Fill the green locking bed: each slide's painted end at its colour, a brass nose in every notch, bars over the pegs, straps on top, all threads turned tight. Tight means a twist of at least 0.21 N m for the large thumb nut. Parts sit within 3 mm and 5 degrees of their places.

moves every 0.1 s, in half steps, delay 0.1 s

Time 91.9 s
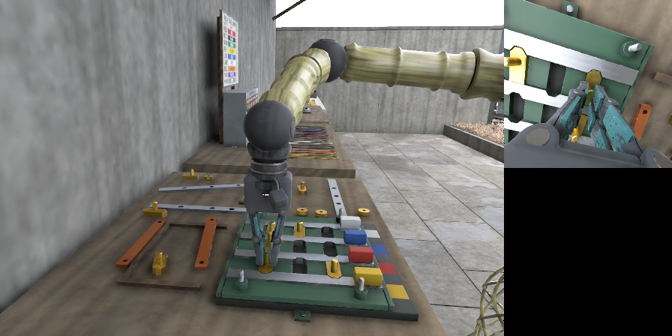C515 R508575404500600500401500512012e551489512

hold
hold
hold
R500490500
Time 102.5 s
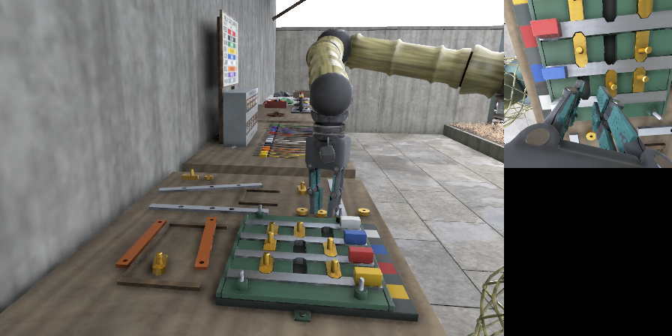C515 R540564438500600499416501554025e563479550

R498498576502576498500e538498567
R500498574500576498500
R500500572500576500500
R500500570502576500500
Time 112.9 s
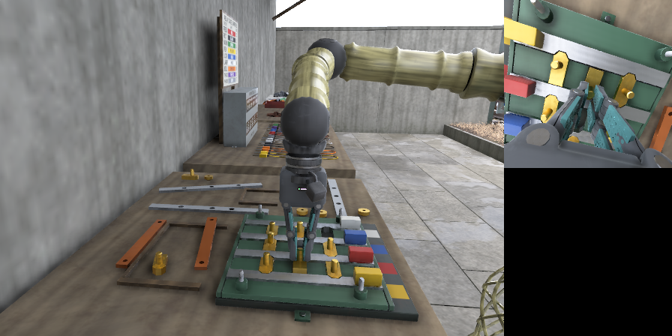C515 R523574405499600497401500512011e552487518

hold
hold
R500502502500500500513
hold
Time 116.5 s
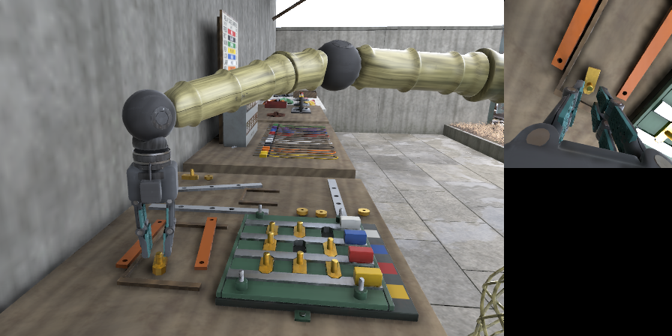C515 R458571403500600500599500514025e550492477

hold
R500506500
R500514498
R500522496502502500500
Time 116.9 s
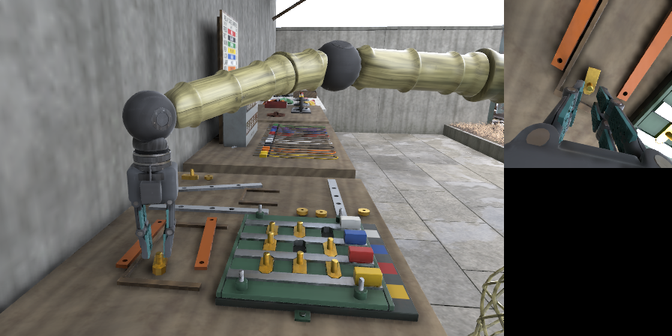C515 R457572403500600500599500514025e550493477

R500526498
R500522498
R500516502
R500512502
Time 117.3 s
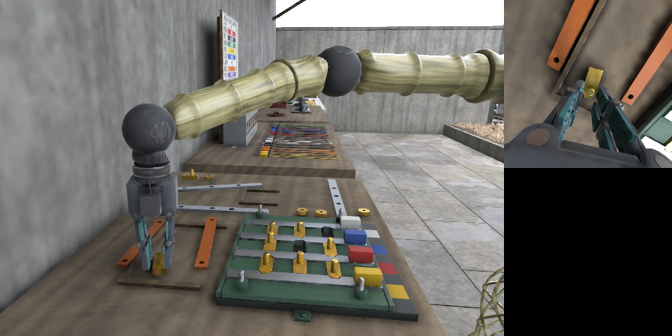C515 R457577403500600501599500513025e550496475

R500508500
R500504500
hold
hold
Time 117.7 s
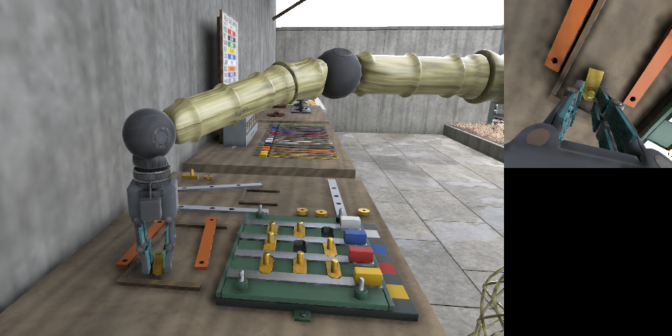C515 R457578403500600501599500513025e550497475

hold
R500500498500500500476
hold
hold
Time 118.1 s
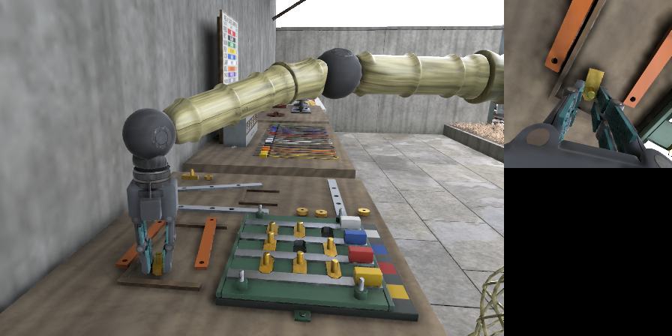C515 R457578403500600501599500513020e550497475

hold
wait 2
R502486500
R502466500
R510442503498494500500
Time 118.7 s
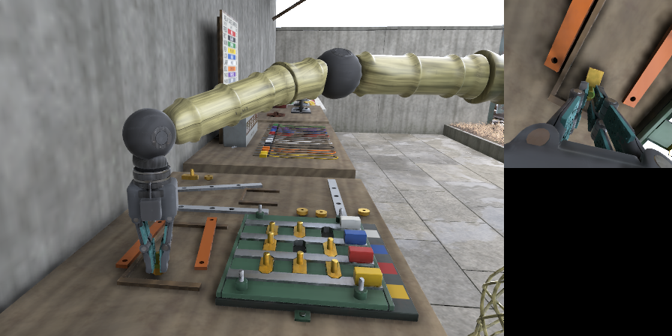C515 R457578403500600501599500513011e550497475

R527422508498484500500
R543424514498464500500
R558446519498442498500
R564470519498430498500
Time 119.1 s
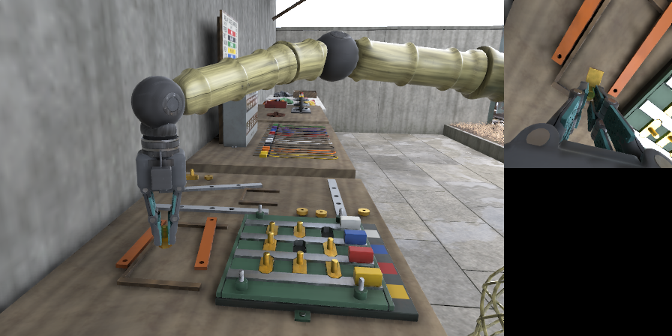C515 R462564405499600500596501526011e550485485

R562486519498426500500
R562492517496424502500
R560496517496424502500e504500570
R556500517496424500500
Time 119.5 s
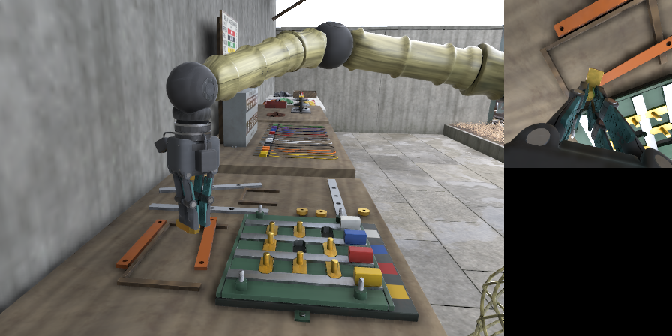C515 R478559409498600497564504577011e551479506

R554502518498424502500
R553500516498426504500
R553498514496426504500
R553498514496426504500
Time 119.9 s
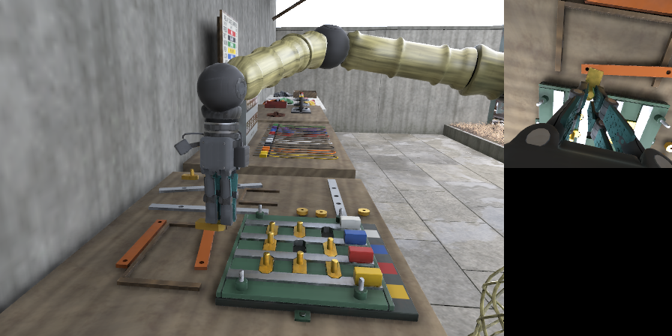C515 R488560412498600494519506598011e552480515

R551500516496426504500
R551498516496426504500
R553498516497426506500
R556498517498426506500
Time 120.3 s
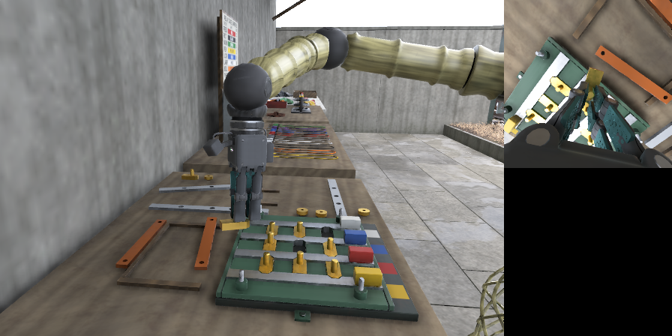C515 R501560416499600490457508590011e555481528

R556500517498426506500e512512547
R560500517497426508500e512516547
R564504519497426508500
R564512519497430508500
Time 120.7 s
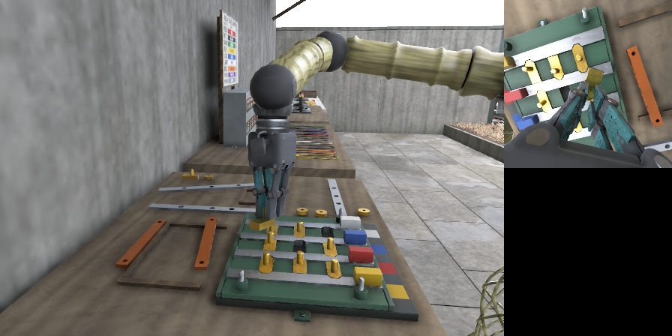C515 R512560419499599488419506558011e557482536

R564524519497434508500
R549536516498452506500
R527540508500478502500
R508534501
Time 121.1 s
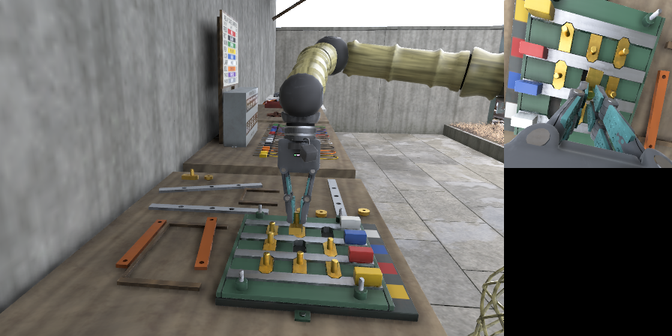C515 R525565423498599486401501515011e560485544

hold
hold
R500496500498500500500
hold
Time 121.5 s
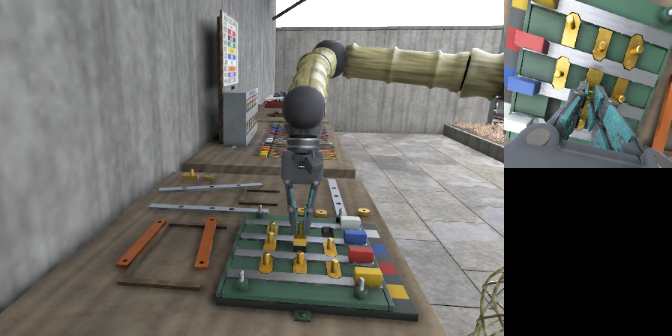C515 R526569424499599486401501513011e559487544

hold
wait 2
R502498498
R500498498
R500498498
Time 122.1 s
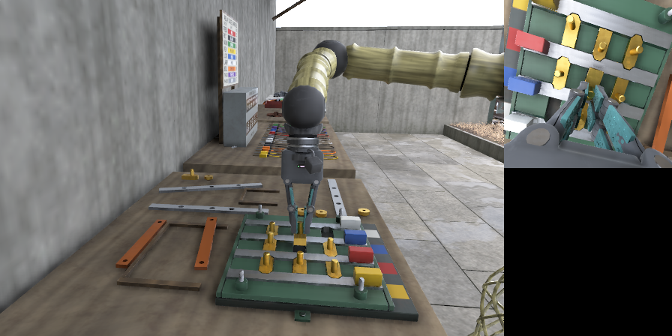C515 R526569423499599485401501513011e560487544

hold
hold
R500502498502500500500
R500506498504498502500
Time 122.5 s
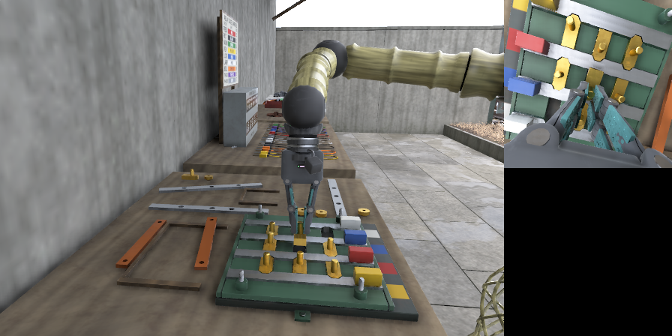C515 R526569423499599485401501513011e559487544

R502510498
R502510500
R500508504
R500504506502500500500
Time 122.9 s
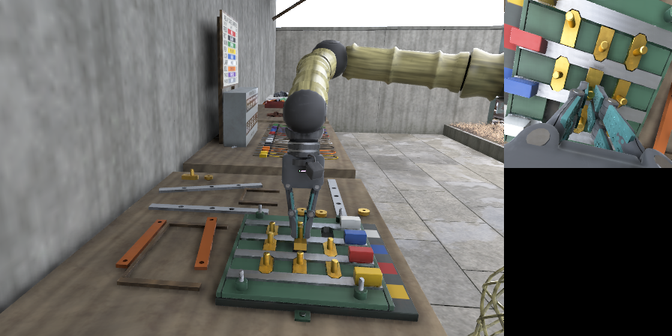C515 R526572423499599487401500512011e559488543

R502506504508500499500
R502508498514500499500
R499510492518500499500e484500457
R499510492518500497500e487498459
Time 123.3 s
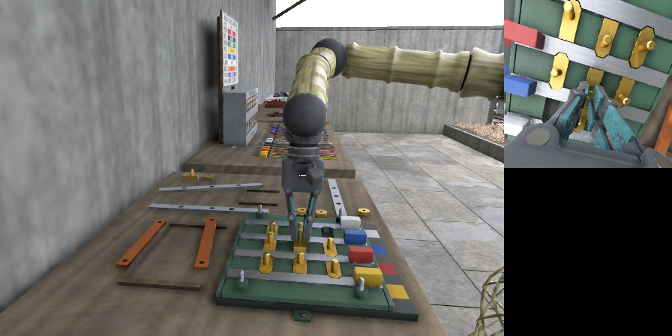C515 R526573423499600494401500512011e558487540

R500506494
R500500498504500500500
R502498500
hold
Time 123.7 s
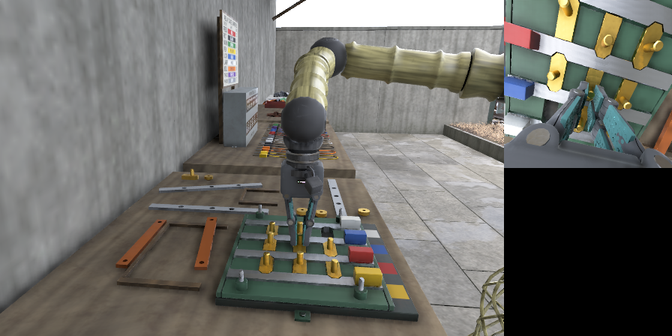C515 R525575423501600502401501512011e556486534

hold
hold
R500500500500500500514
hold
hold
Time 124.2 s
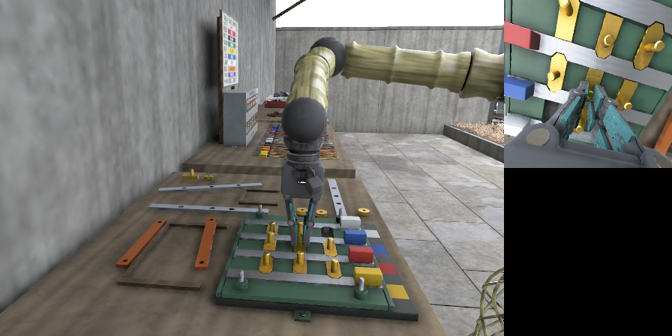C515 R526575423501600502401501512012e556486534

hold
R500486500
R500466502
R490450519500504500500
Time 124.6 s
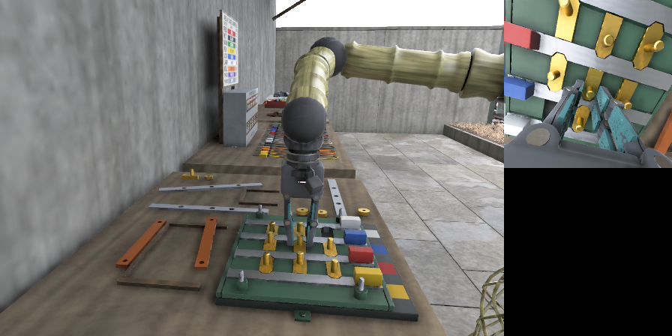C515 R525574423501600502401501512026e556486534

R472448550500512500500
R456458578500520500500
R448480597500526500500e528496570
R442494601500530500500e528506568
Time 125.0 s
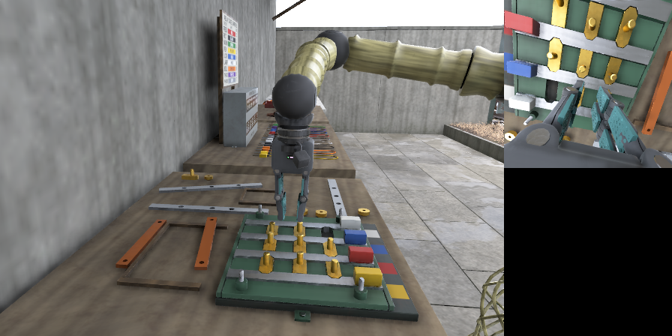C515 R520564433501600501402500520026e560481542

R442498603500532500500e529506566
R442500603500536502500e529508560
R442500603500538502500
R442500603502540500500
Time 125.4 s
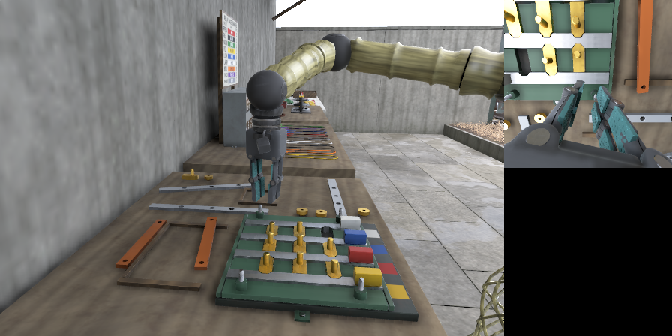C515 R508563455501600501410500544026e566482557

R442498603502540500500
R442498601500542502500
R444500601500542502500
R444500603502542500500e521512532
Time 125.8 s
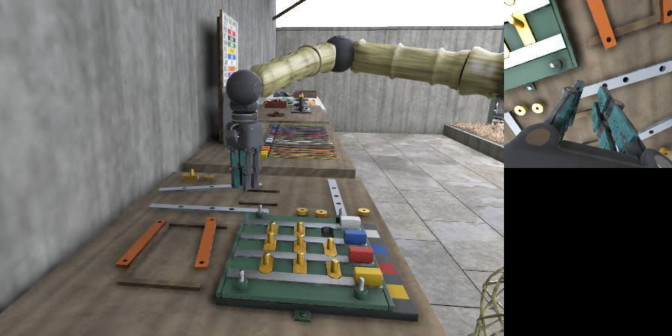C515 R495563478501600500428501569026e572483567

R444500601502544500500
R442500601502544502500
R442498601500542502500
R444498603500540502500
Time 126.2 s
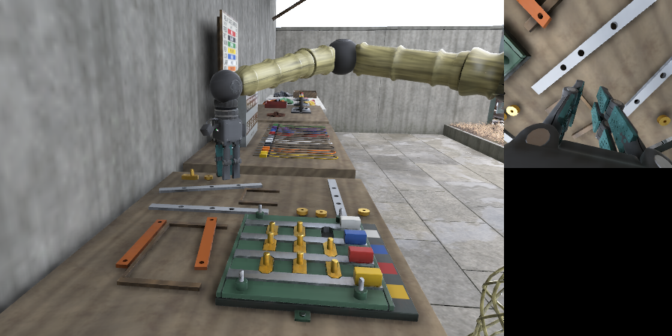C515 R483563501501600500454500589026e576485572

R444498603502540502500
R442498601502538502500
R442500599500536502500
R444500599500534502500
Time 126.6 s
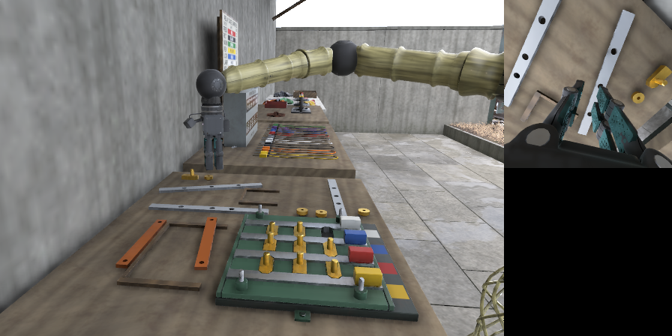C515 R470563524501600500483500598026e577486574

R444500599502532502500
R445502593502528502500e480520478
R453506582502522502500
R467516561502514502500
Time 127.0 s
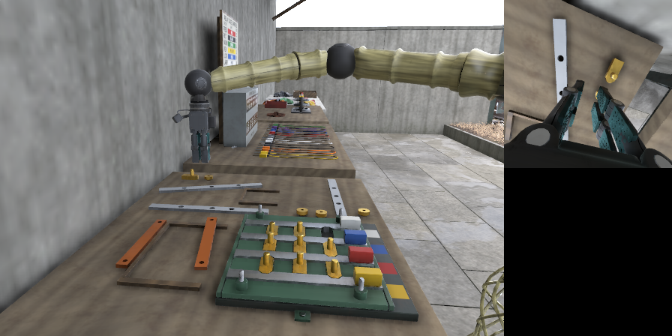C515 R457564548501600499509501600026e573490569

R481526532502508502500
R493526509
R498514498
R500500498
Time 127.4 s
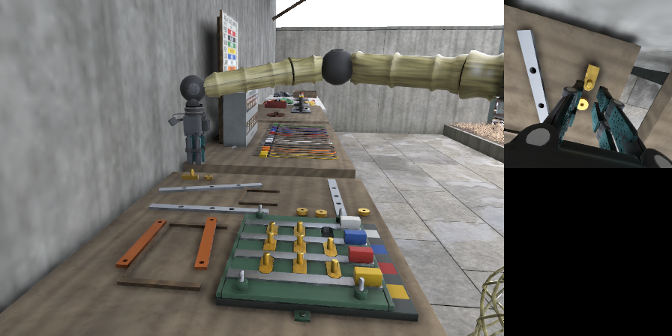C515 R453568555500600500515500599026e571493567

hold
hold
hold
R500508498
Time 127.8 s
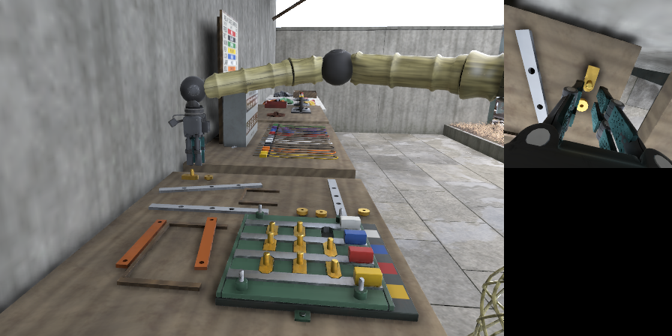C515 R453569555500600500515500599026e571493567

R500518496
R500524496
R500522498
R500520500
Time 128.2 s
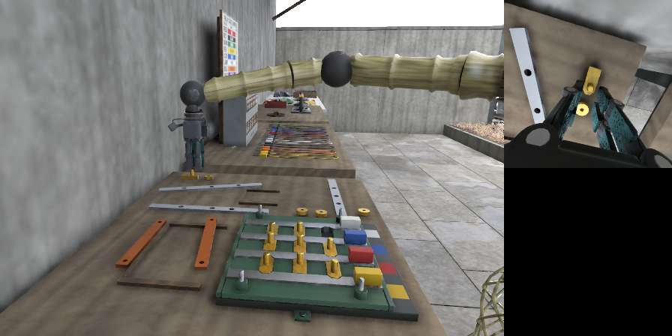C515 R453573555500600500515500599026e571495567

R500514498
R502508498
R502504498
hold
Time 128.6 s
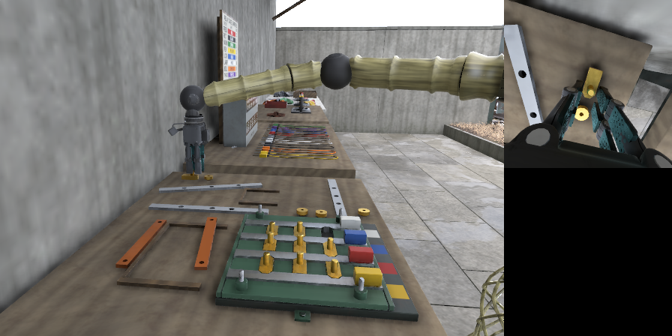C515 R453576555500600500515500599026e570496566

hold
hold
R500498500500500500475
hold
R502498498
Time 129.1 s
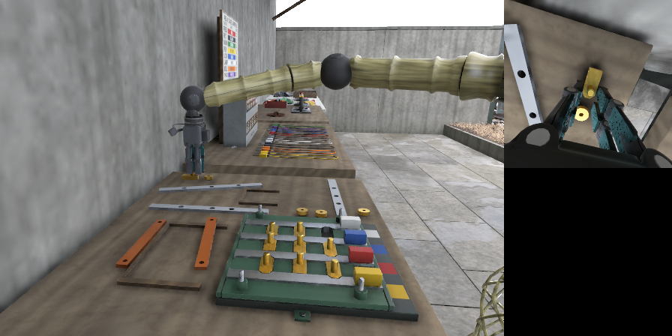C515 R453576555500600500515500599020e570497566

hold
R502486498
R502464498
R509436487500498500500
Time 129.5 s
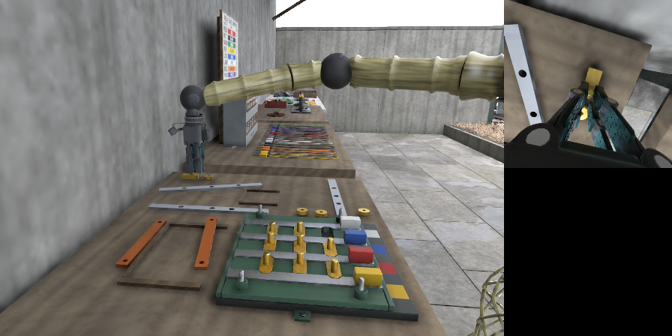C515 R453575555500600500515500599011e570496566

R522416472498494500500
R540422449498486500500
R560446427498478500500
R571474410498470500500
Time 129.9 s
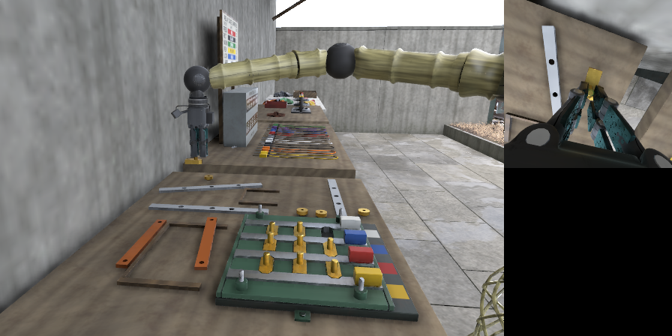C515 R459559547500600499507501600011e575488571

R575490406496466500500
R577498405496464498500e529498532
R577500405496462498500e522500524
R576498403496460500500e516502519
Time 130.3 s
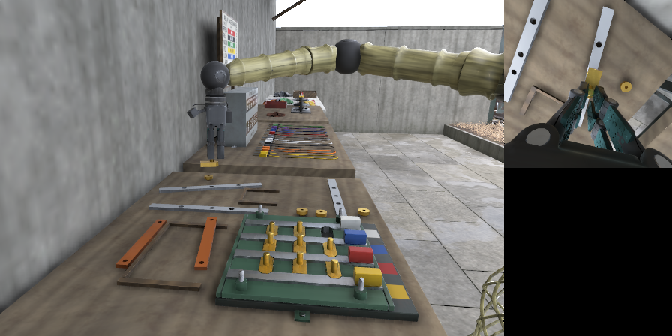C515 R475558527499600498481502598011e582484579

R576496401494458500500e511500513
R576498403494456502500
R574500404496454502500
R576498403496454502500
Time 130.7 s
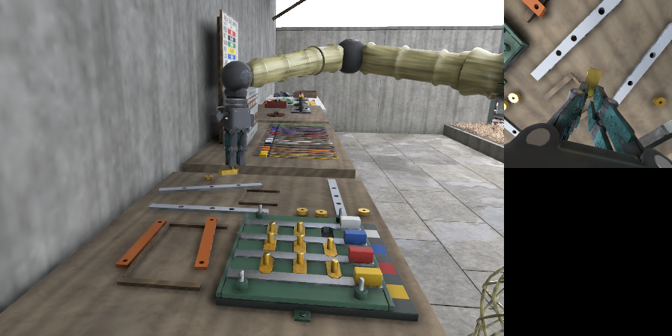C515 R491557506498600494451504587011e585484583

R576498403496454502500
R576500403496454502500
R576500403496456502500e487506487
R574500404494456502500
